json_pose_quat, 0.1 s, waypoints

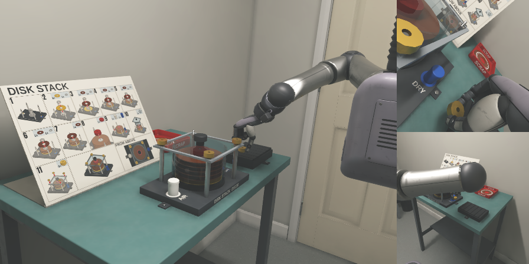R 429 -139 81, 0 1 -100, 100 -2 0, 10, tips 13 23 104, 13 54 105, 5 37 55, -8 34 50. Base. Camera 33 727 388, 52 -81 -27, -83 -55 5
{"arm": {"position": [0.429, -0.139, 0.081], "rotation": [0.002, -0.715, -0.699, -0.004], "gripper": 0.010, "thumb": [0.013, 0.023, 0.104], "index": [0.013, 0.054, 0.105], "middle": [0.005, 0.037, 0.055], "ring": [-0.008, 0.034, 0.050]}, "base": [0.000, 0.000, 0.000]}

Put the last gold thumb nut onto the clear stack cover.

{"arm": {"position": [0.455, -0.123, 0.112], "rotation": [0.002, -0.719, -0.695, -0.003], "gripper": 0.000, "thumb": [0.013, 0.037, 0.100], "index": [0.015, 0.041, 0.101], "middle": [0.005, 0.037, 0.054], "ring": [-0.008, 0.034, 0.049]}}
